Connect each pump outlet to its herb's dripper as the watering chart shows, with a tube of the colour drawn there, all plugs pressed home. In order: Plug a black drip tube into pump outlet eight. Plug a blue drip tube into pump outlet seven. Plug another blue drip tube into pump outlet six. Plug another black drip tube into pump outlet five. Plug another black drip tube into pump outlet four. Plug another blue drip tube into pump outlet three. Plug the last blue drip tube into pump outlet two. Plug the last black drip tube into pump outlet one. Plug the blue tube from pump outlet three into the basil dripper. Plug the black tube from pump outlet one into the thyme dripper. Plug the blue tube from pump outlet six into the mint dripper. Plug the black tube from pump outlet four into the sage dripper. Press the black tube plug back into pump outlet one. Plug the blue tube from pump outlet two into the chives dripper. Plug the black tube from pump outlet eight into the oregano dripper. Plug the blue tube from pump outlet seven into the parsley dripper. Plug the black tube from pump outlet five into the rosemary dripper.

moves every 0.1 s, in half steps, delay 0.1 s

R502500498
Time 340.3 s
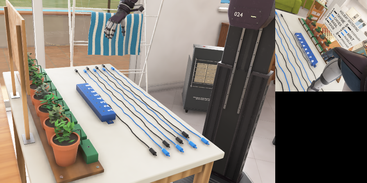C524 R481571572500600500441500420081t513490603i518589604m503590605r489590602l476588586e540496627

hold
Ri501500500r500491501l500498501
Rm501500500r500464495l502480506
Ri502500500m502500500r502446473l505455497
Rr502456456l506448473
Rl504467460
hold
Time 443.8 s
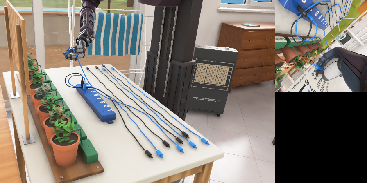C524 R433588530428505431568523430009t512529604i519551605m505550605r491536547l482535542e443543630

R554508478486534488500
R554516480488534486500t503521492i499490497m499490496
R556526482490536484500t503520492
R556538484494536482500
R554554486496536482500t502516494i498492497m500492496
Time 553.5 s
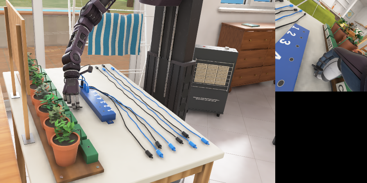C524 R448632497512599496511494401013t514526604i519551605m505551605r492534556l482533550e448550573

Rt505540475i497480490m499480488r500500497
Rt505537477i497480490l501500498
Ri497479490m499481489r500500498l501501498
Rt504534480i496481491m500483490r500500498
Rt503530484i498484493m500485493r500500498l500500498
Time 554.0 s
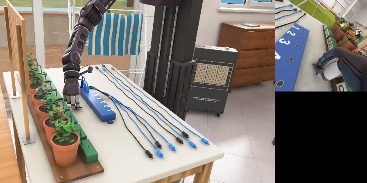C524 R448633497512599496511494401008t514530603i519550604m505550604r492534552l483534547e448550573

Rt502525488i498487495m499488494r500500498l500500498
R502500500t501520492i495490497m499490496r500500498
R504494500t500515495i497493498m497493497r500500498l500500498
R504484500t500511496i498494498m499494498r500500498
R504472500t500507498i499496499m499496499l500501499
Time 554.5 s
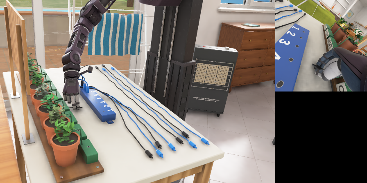C524 R448632497512599496511494401009t514529604i520550605m506550605r492534549l482534544e447549574

R506460500t500504499i500498499m499498499r499501499
R508452502t501506498i500497498m499496498
R512452502t501510497i499495498m500495498e460468516
R510454500t502515495i499493498m500493497r500501499e468472514
R508466500t502523490i498489496m500489495
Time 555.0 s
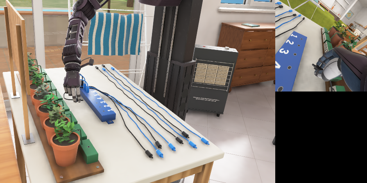C524 R449623497512599496511494401010t514528604i520551604m505550605r491535548l482535543e439544577

R504480500t503525488i498487495m499488494r500501499
R504494500t501518493i499490497m499491496r500501499l500500499
Rt501516494i499491497
Rt501515494m500492496
Rt501513495i498493497m500493497
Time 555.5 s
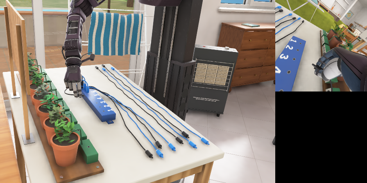C524 R450618497512599496511494401009t514529604i520550605m505550605r492536547l482535543e437542578

Rt500511496m500494497
Rt500510497i499494498m499495498
Rt501511496
Rt501514495i500493498m499493497
Rt501515495
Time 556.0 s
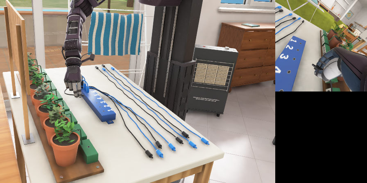C524 R450618497512599496511494401010t514528604i519550605m505550605r492536547l482535542e437542578

Rt501516495i499491497m500492497
R504490500498498504500t503525489i498487495m500487494l500500501
R504474502492496510500t503528486i497485493m499486492
R506458504486494518500t503529486i497485493m499485492
R508448506482492524500t503527487i497485494m499486493
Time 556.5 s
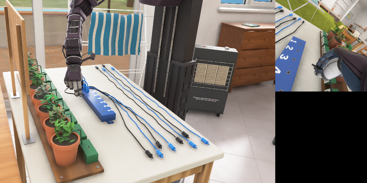C524 R450615498508599493513492401008t514529604i519550605m505549604r492536547l482535543e435542583

R506446506480490528500
R504450506478490530500t502530485
R504456508478492530500
R504460508478494532500
R504464510478496532500t502526488i499488495m496488494
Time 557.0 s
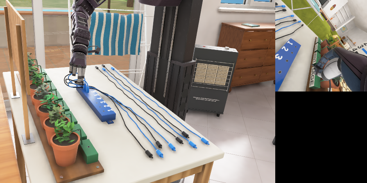C524 R450604499488596477523480405008t515529604i518549605m508549604r492536547l482535543e436545593

R506466510480498534500t501524490i499489496m496489495
R506470510482500534500t501522491i499490496m497490495
R508470510482502536500m499491496
R510472512486504536500t501521492
R510472514488506536500t500520492
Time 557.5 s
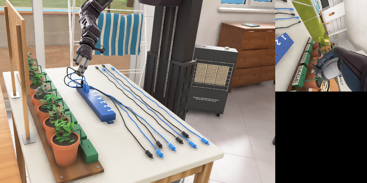C524 R450595501462584461532472409008t515529604i519550605m504549605r492536547l482535543e443552603

R512476516490508538500t500521492
R516480520494510538500e540524520
R520486524496510538500
R522494526498512536500
R524504528500512536500
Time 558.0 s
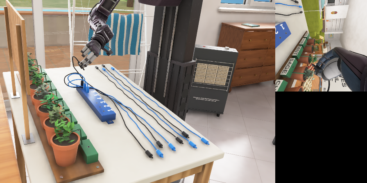C524 R453588506433562459534477409008t514528605i519550605m504549605r492536547l482535543e456560610

R526514526504512538500
R524526524506512538500t500520492i500490496m500492496
R522538520506512536500t499513495i500494498m501495498l500500499
R520552516508512536500
R520562514510510536500m500494497
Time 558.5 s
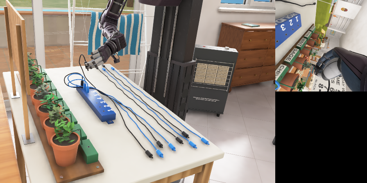C524 R457593513413539469530490405009t513528604i520549605m505549605r492536547l481535543e469566611

R516568510510508534500t500517494i499493497m499492496e538516476
R512570508508506528500t502522491i498490496m499489494e528512470
R506562504506504518500t503527487i498487495m500487493
R504552504t503529485i498486494m500486492
R502532502t503531484m499485492
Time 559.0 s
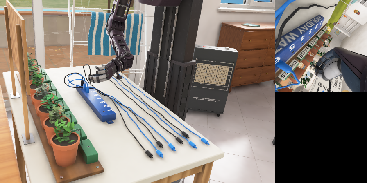C524 R460609516405519476525503403008t513529604i520549605m506549605r492536547l481535542e477568605

Rt503530485
R502504498t502525489i497489496m496487494
Rt501517494i498493498m496491496
Rt501515494i498494498m496492496
Rt501514496i499494498
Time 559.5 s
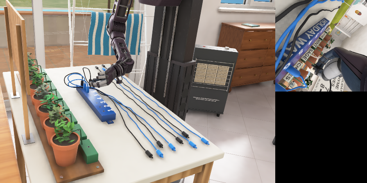C524 R460612516405519476525503403009t513529604i520549605m506550605r492536547l481535542e477569604

Rt501513496i499494498m499493497
R500500498t502515495i499493497m500493497
Rt502516494
hold
R500500498t502517493i499492497m499491496
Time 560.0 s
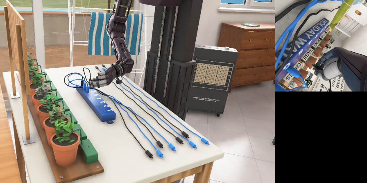C524 R460612516405519476525503403009t514528604i520550605m505550605r492536547l481535542e477569604

Rt502519492i498490496m499490495
Rt502521491
Rt502523491i498488496m500489495
Rt502523490
hold
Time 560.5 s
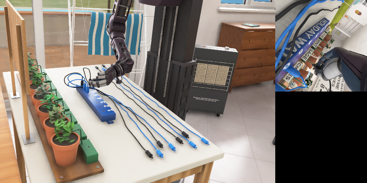C524 R460612516405519476525503403008t514529604i519550605m505549605r492536547l481535542e477569604

R502508500504500500500t502521491i498489496
R504518500508500500500t501519492i499490496m499490495
R504526498508500500500t501517494i499491497m499491496
R502530498t501516494m500492496
R500530498t501515495i499492497
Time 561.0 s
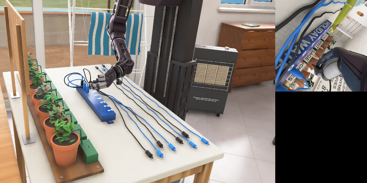C524 R460615516405520477525507403008t514529604i520550605m505549605r492536547l481535542e478569603

R500524498i499493497m500493497
R502518498t501514495
R502512500
Rt501516495
Rt501518493i498492497m500492496
